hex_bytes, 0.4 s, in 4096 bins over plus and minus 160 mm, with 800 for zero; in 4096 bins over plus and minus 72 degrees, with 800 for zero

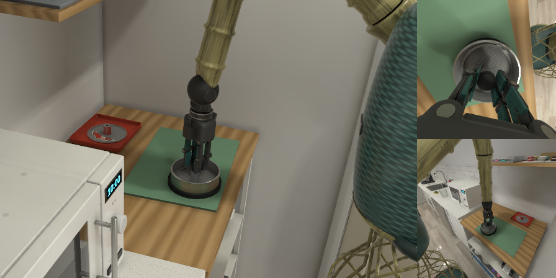R 29 777 1258, -1 100 0, 68 0 -73, 32. Base. Camera 860, 4 48 87, 100 -8 0

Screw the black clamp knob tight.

8008008007F97FE4BB736800800800
